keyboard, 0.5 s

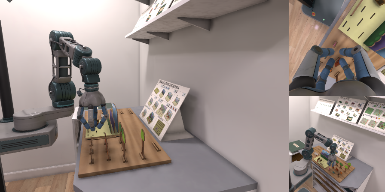R -225 296 765, 0 100 0, 99 0 12, 28, tips 0 -23 158, 24 0 157, 0 24 157, -23 0 158. Base. Camera 410, 0 20 98, 100 -1 0

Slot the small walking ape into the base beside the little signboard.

> d43 f9 s65 e20 x1
